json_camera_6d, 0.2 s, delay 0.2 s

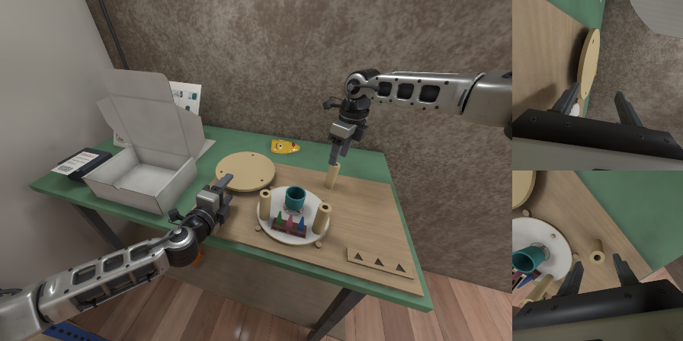R 249 -42 589, 0 77 64, 73 -44 52, 55. L -80 51 557, 33 -48 81, 9 -84 -53, 65. Base. Camera 483, 0 -77 -64
{"right": {"position": [0.249, -0.042, 0.589], "rotation": [-0.679, -0.472, 0.562, 0.734, -0.435, 0.521], "gripper": 0.055}, "left": {"position": [-0.080, 0.051, 0.557], "rotation": [-0.938, -0.252, 0.237, 0.091, -0.841, -0.533], "gripper": 0.065}, "base": [0.000, 0.000, 0.000]}

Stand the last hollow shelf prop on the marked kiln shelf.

{"right": {"position": [0.248, -0.041, 0.588], "rotation": [-0.679, -0.472, 0.562, 0.734, -0.435, 0.521], "gripper": 0.054}, "left": {"position": [-0.080, 0.061, 0.567], "rotation": [-0.953, -0.194, 0.233, 0.050, -0.859, -0.510], "gripper": 0.065}, "base": [0.000, 0.000, 0.000]}
